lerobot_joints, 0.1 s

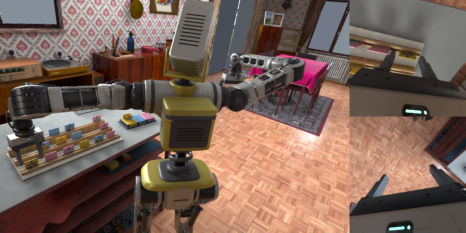R joints -12 115 19 116 -66 85 -149, 350 -356 270, 0 0 -100, 0 100 0, 110. L joints 74 133 -105 108 93 -61 10, 82 587 72, 0 0 -100, -60 80 0, 62. Torso joints 418. Base. Camera -728 207 684, 87 -21 -44, -19 -98 10
{"right_j1.pos": -11.6, "right_j2.pos": 114.6, "right_j3.pos": 19.3, "right_j4.pos": 115.7, "right_j5.pos": -65.6, "right_j6.pos": 85.3, "right_j7.pos": -148.6, "right_grip.pos": 100, "left_j1.pos": 73.9, "left_j2.pos": 133.0, "left_j3.pos": -105.1, "left_j4.pos": 108.0, "left_j5.pos": 92.7, "left_j6.pos": -61.1, "left_j7.pos": 9.7, "left_grip.pos": 57, "t1.pos": 417.5, "forward.pos": 0.0, "left.pos": 0.0, "turn_left.pos": 0.0}

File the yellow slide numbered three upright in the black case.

{"right_j1.pos": -11.6, "right_j2.pos": 114.6, "right_j3.pos": 19.3, "right_j4.pos": 115.7, "right_j5.pos": -65.6, "right_j6.pos": 85.3, "right_j7.pos": -148.6, "right_grip.pos": 100, "left_j1.pos": 74.4, "left_j2.pos": 131.6, "left_j3.pos": -107.8, "left_j4.pos": 106.9, "left_j5.pos": 91.8, "left_j6.pos": -58.8, "left_j7.pos": 10.1, "left_grip.pos": 57, "t1.pos": 417.6, "forward.pos": 0.0, "left.pos": 0.0, "turn_left.pos": 0.0}
